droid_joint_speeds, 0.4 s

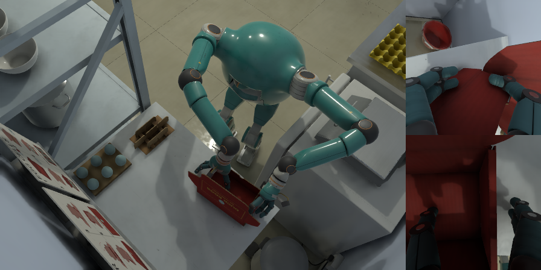R joints 140 19 -97 61 -81 78 -15, 602 105 20, 29 -7 -95, -8 -100 4, 126, tips 0 -75 145, 12 74 146, -12 74 147. L joints 143 94 -115 112 -120 42 41, 655 319 77, 77 -5 -64, 57 -40 72, 51, tips 0 35 132, 12 -33 134, -12 -33 134. Torso joints 329. Base. Camera 1053 287 1376, -40 -21 -89, -53 84 4

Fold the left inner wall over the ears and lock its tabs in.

[0.00, 0.00, 0.00, 0.00, 0.00, 0.00, 0.00, 0.00, 0.000, 0.000, 0.000, 0.000, 0.000, 0.000, 0.000, 0.000, 0.000, 0.13, -0.21, -0.22, -0.05, -0.01, -0.05, -1.10, 0.58, 0.000, 0.002, -0.001, 0.000, 0.000, 0.000, 0.000, -0.003, 0.000, 0.001, 0.000, 0.000, 0.000]
